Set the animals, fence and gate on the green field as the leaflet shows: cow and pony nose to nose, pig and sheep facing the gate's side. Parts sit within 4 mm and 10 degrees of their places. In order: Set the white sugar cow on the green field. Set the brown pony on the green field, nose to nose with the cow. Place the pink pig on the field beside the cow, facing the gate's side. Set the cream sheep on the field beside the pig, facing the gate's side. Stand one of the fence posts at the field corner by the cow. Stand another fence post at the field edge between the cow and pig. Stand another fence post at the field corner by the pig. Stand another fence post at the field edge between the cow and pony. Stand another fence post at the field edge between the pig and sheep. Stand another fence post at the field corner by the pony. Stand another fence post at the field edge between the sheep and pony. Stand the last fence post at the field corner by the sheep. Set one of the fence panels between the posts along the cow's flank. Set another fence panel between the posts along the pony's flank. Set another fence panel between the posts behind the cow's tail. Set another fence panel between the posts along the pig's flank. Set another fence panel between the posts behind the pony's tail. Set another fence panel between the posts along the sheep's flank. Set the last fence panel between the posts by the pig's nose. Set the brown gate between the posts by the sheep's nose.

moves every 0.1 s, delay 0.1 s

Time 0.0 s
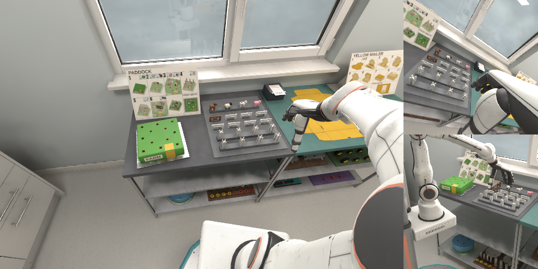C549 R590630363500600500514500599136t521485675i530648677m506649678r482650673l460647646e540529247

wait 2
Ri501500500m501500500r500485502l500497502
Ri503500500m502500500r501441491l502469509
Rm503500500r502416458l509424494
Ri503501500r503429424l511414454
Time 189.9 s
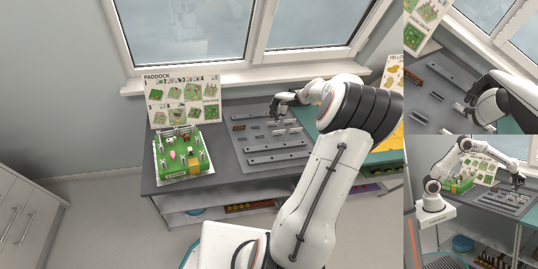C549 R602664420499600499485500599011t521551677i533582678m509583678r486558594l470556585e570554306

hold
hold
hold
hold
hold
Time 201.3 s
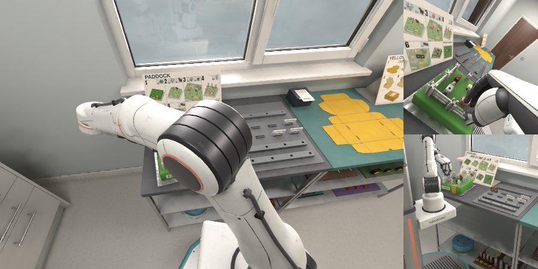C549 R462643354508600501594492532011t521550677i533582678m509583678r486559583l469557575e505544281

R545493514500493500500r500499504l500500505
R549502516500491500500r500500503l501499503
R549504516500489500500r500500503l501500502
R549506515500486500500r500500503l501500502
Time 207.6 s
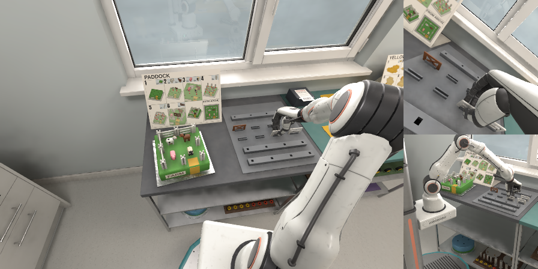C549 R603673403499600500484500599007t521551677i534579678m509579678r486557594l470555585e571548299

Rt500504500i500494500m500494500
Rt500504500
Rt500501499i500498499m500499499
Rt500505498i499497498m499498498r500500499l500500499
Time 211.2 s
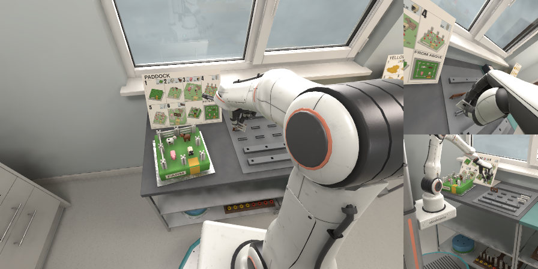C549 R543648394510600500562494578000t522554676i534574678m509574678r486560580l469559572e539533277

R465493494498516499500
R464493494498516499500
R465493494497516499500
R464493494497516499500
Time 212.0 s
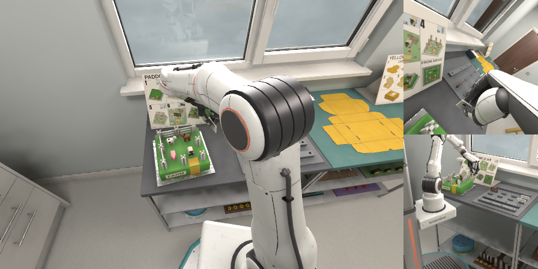C549 R510641389513599492592491539000t522554676i534574678m509574678r486561580l469559572e522541291

R457494492498510500500
R466499493498506500500
R479502495
R491502497
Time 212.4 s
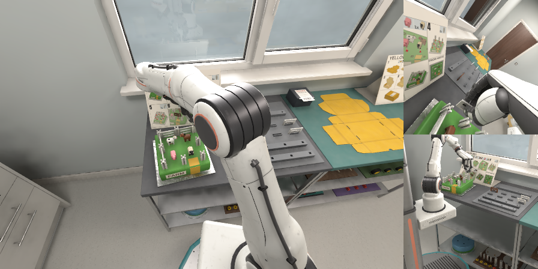C549 R494639386513598489596490527000t522554676i534574678m509574678r486561580l469559572e511549298

R498500498499500502500
hold
hold
hold
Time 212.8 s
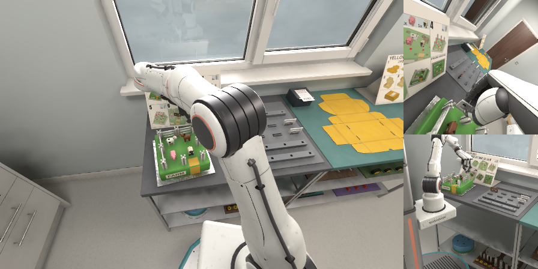C549 R493640386512599488596492527000t522554676i534574678m509574678r486560580l469559572e511549298

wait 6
R502502500
R503505500500500499500
R503507500
R501507499
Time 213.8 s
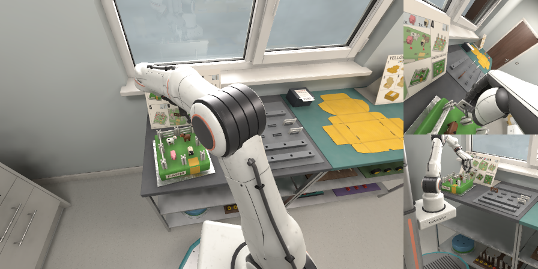C549 R493641386513598488596491527000t522554676i534574678m509574678r486561580l469559572e511550299

R500505500
R500504501
R500504501
R501504500
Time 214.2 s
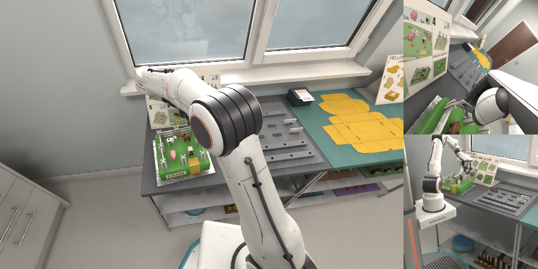C549 R493644387513598488596491527000t522554676i534574678m509574678r486560580l469559572e510551300

R501505498503500501500
R502507496505500502500
R502510494508500502500
R502513493510500502500
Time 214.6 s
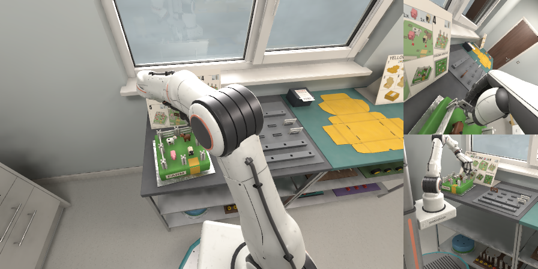C549 R493647387512599491596491526000t522554676i534574678m509574678r486561580l469559572e511550299

R502515494507500502500
R502514497
R501510499
R500506499
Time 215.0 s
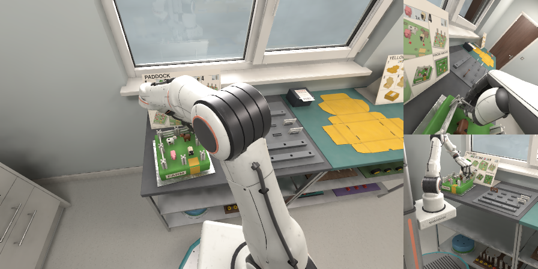C549 R493654386509600501596491526000t522554676i534574678m509574678r486561580l469559572e511548296

R501502499
hold
R501499499
hold
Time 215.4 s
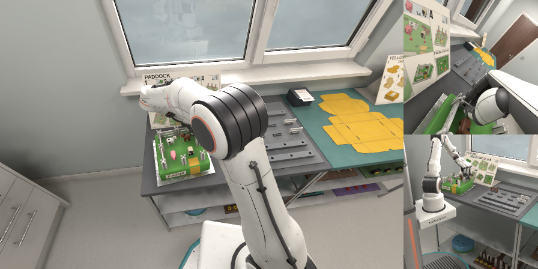C549 R493656386509600501596491526000t522554676i534574678m509574678r486561580l469559572e511548297

hold
Rt501504499i499497499m500498499
R501498499t500499500i500499500m500499500
R501497499i500501500m500501500
R501495499t500499500i500502500m500502500
R501487499t500499500i500503500m500503500
R503478499t500497500i500503500m500503500
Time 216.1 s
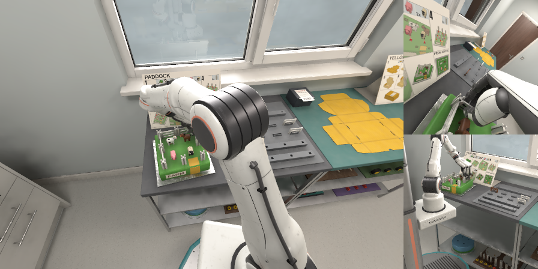C549 R494654386509600501596491526002t521553676i534576678m509576678r486561580l469559572e512548296

R511469502500499500500i500503500m500503500
R522467505500498500500
R536480509500495501500i500504500m500504500r500500504l501498505
R546495512500491501500t500501500r500498505l500498504
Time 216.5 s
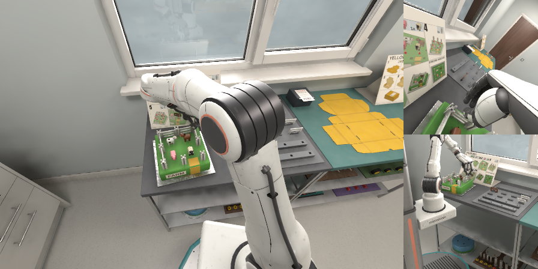C549 R498643387509600501596491527008t521550676i534579678m509579678r486561580l469559572e516544293

R550504513500488500500r501497510l500497508
R550506512500485500500l500499505
R549508512501483501500r500500505
R547507511501483501500r499500503l501500502
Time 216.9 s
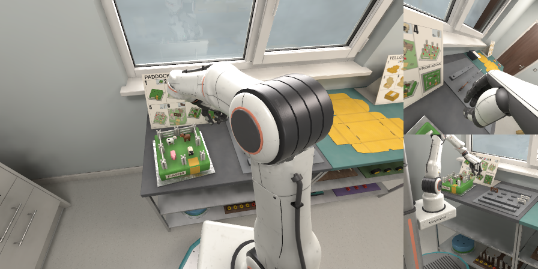C549 R519643393507600501590493544010t521551676i534582678m509582678r486557589l469556580e526539288

R547507511501483501500r499500503l501500502
R546507511501483501500l501500502
R546507511501483500500r500500502l501500502
R547507512501483500500l501500502
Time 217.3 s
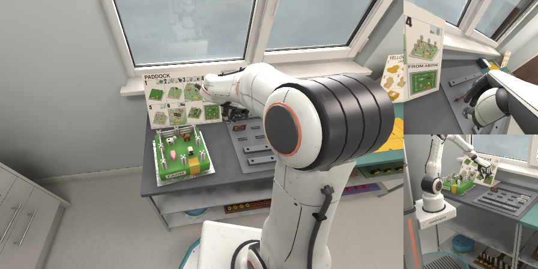C549 R539647399504600502575495566010t521551676i534582678m509582678r486558593l469556582e536535283

R547506512501484501500
R546506512501484501500
R543506510501484500500
R540506510501486500500
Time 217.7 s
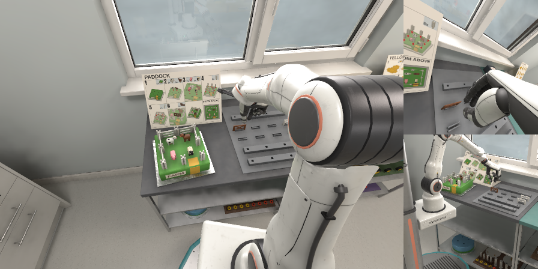C549 R561651405502600502553497585010t521551676i534582678m509582678r486558594l470556584e545535284

R535505509501488500500
R529504508501490500500
R526502506501491500500
R526502506501491500500
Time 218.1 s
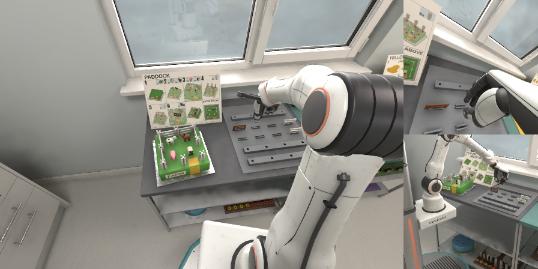C549 R574653409502600502538498592010t521551676i534582678m509582678r486558594l470556584e549537287

R526503506500492500500
R525504506500492500500
R524503505501492500500
R524503505501492500500
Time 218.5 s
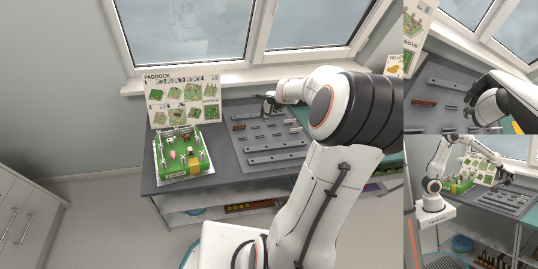C549 R586655412501600501523499597010t521551676i534582678m509582678r486558594l470556584e556540293

R527504506500490500500
R532505508500488500500
R537505510500487501500
R542506511499486501500
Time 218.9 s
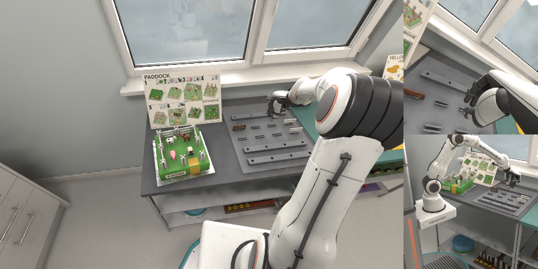C549 R599657416501600501507499600010t521551676i534582678m509582678r486558594l470556584e565546299

R547508513500486500500
R549509513500488500500
R545510511500492500500
R535510508501496500500
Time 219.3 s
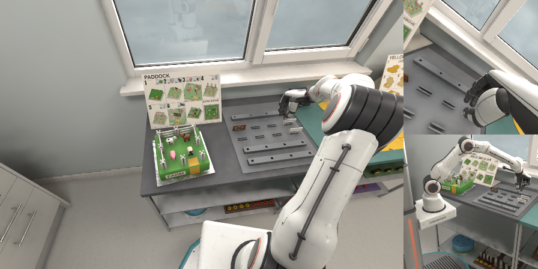C549 R616660421500600499489501599010t521551676i534582678m509582678r486558594l470556584e576557307

R523509505
R510504502
hold
hold
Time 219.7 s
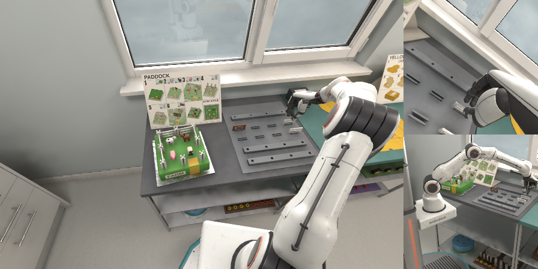C549 R627664424499600500485500599010t521551676i534582678m509582678r486558594l470556584e583565311

hold
hold
hold
R498499500
hold
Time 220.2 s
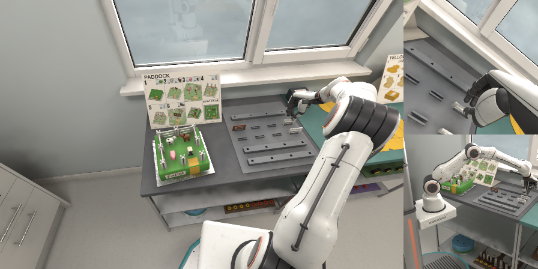C549 R627664424500600500485500599010t521551676i534582678m509582678r486558594l470556584e582565311

hold
Rt500499500i500501500m500501500
Rt500493500i500507500m500507500
Rt500489500i500512500m500511500
hold
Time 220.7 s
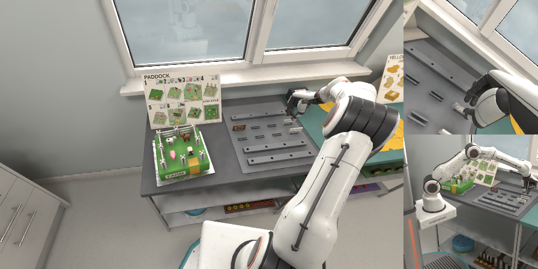C549 R627664424500600500485500599018t521547676i534586678m509586678r486558594l470556584e582565311

hold
hold
hold
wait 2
R499507499500499500500t500503500i500497500m500496500
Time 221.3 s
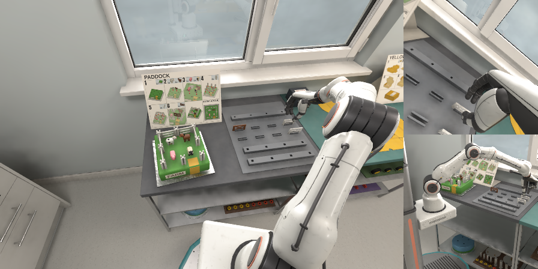C549 R627664424500600500485500599033t521540676i534594678m509593678r486558594l470556584e582565311

R500516500t500504500i500496500m500495500
R500520500i500496500m500495500
R500517499500500500500t500503500i500496500m500494500
R500509499t500503500i500496500m500494500
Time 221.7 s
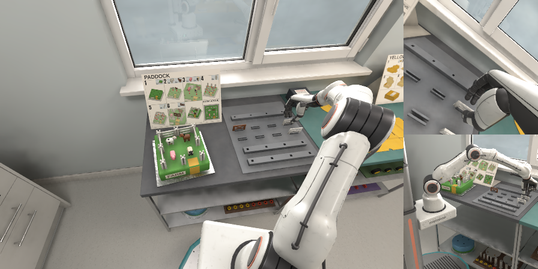C549 R627671424500600500484500599024t521543676i534590678m509588678r486558594l470556584e584568313

Ri500496500m500494499
R499498499t500503500i499495500m500494499
Rt500503500i500495500m500495500
R499499499t500503500i500495500m500496500
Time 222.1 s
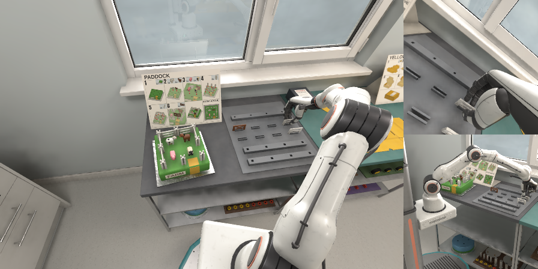C549 R627673424500600500484500599014t522547676i534584678m509580677r486558594l470556584e584569313

Rt500504500i500495500m500496500
Ri500495500m500495500
Rt500504500i500495500
Rt500504500i500495500
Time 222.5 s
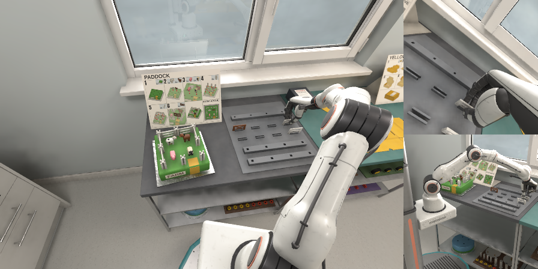C549 R627673424500600500484500599006t522550676i534579678m509576678r486558594l470556584e584569313

Rt499501500i500496500
Rt500502499i499499499m499498499r500500499
Rt500506498i499498499m499496498r500500496l500500497
Rt501509497i499498498m499495497
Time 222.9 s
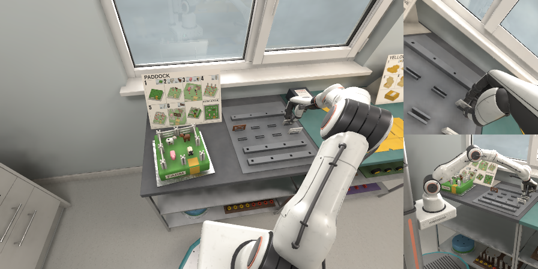C549 R627673424500600500484500599002t521551677i534574678m509574678r486558594l470556584e584569313

Rr500500496l501501496
Rt501508498i499497499m500494498r500500496l501501496
Rr500500496
R500493499i499496499r500501496l500501497
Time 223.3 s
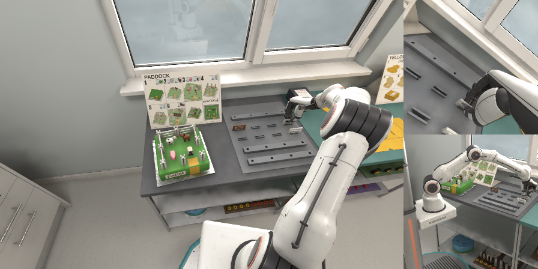C549 R627673424500600500484500599000t522553676i533575677m509573678r486557588l470557579e584569313

R499485499r500501496l500501497
R494476496
R486471493500501500500r500501496l500501497
R473473487500503500500
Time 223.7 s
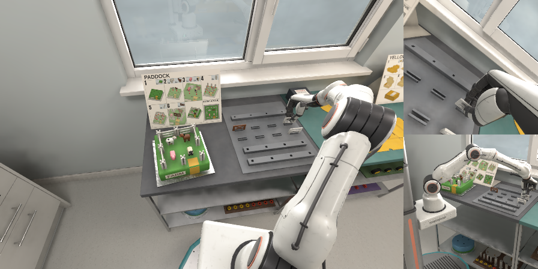C549 R625666423500600500485500599000t522553676i533574678m509572678r486558584l470558575e581563310

R461481482500506499500
R454487478500509499500r499502498l500501498
R453489478500512499500
R457491480500513499500
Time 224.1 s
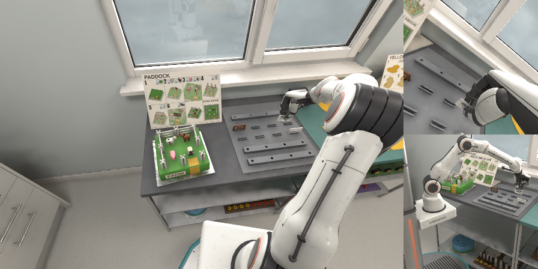C549 R611659417501600501494499600000t522553676i533574678m509572678r486559581l469559573e571551302

R461492482500513499500
R466493484500512499500
R473494487499510499500
R477495490499509499500
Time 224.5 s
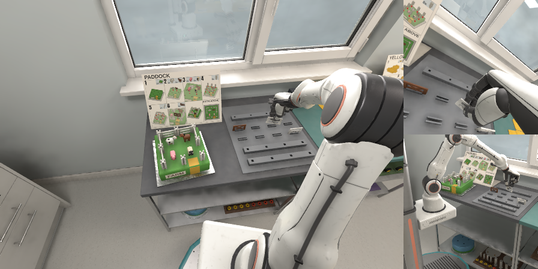C549 R594655409503600502514497599000t522553676i533574678m509572678r485560580l469560572e559540291

R478495490499508499500
R478495490499508499500
R478495490499508499500
R478495490500508499500
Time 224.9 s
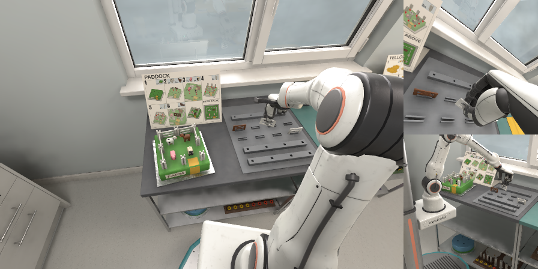C549 R583653404505600501529497596000t522553676i533574678m509572678r485560580l469560572e551536284

R478495490500508499500t500508497i500498499r500501499
R475495488499510499500
R470494486499512499500
R466493484500513498500
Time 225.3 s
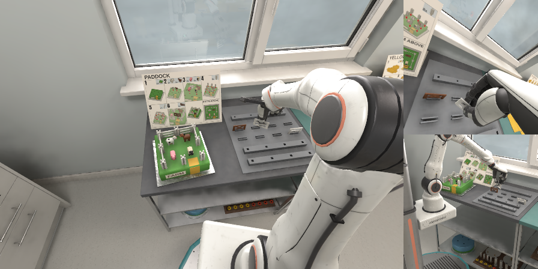C549 R573651399507600501542497591000t522554676i534575678m509572678r486561579l469560572e546533278

R463493482499514498500
R460492481499515498500
R459493481499516498500
R459493481498516499500
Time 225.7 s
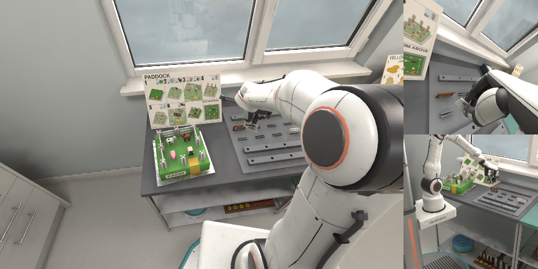C549 R556648392510599500561494579000t522554676i534575678m509572678r486561579l469560572e541532274

R459493481497516499500
R459493481497516499500
R459494481497516499500
R459493481497516499500
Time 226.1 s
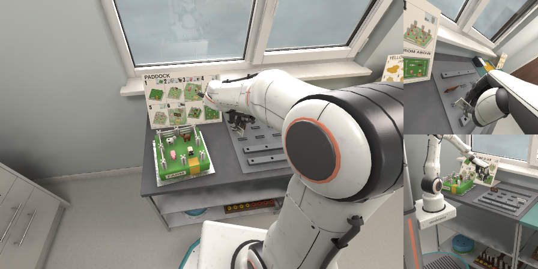C549 R541645384512599497577492564000t522554676i534575678m509572678r486561579l469560572e536532274

R459493481497516499500
R458493480497516500500
R457493479497516500500
R455493478497514500500
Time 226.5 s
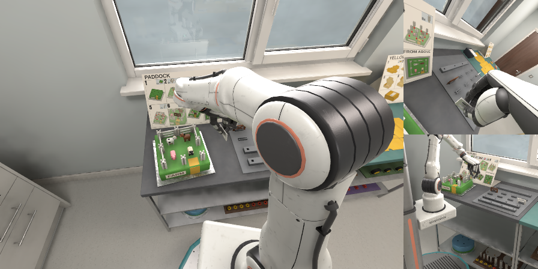C549 R523641376513599494590491544000t522554676i534575678m509572678r486561579l469560572e529534279

R454494478496511500500
R458496480497507501500
R468500484497504501500t499507498m499495497
R480502488
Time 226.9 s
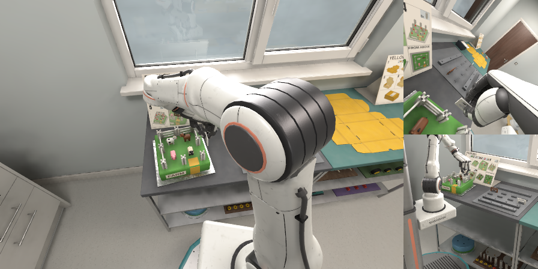C549 R504638367513599490595490528000t522554676i534575678m509572678r486561579l469560572e521538282

R490502494
hold
hold
hold
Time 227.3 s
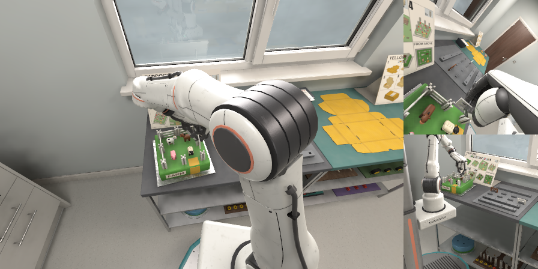C549 R498639365513598488596491527000t522553676i534575677m509572677r486561579l469560572e518539283

R501500499500500501500
hold
hold
hold
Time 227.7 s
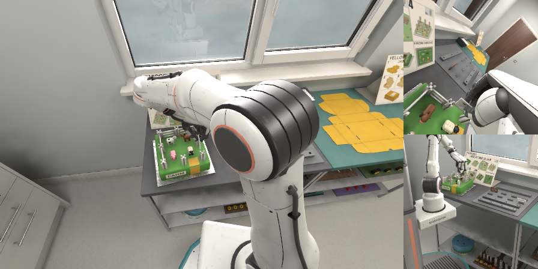C549 R498639365512599488596492527000t522553676i534575677m509572677r486561579l469560572e519539283

hold
hold
hold
R502499499
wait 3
R503502500500494501500
R504505501499489501500
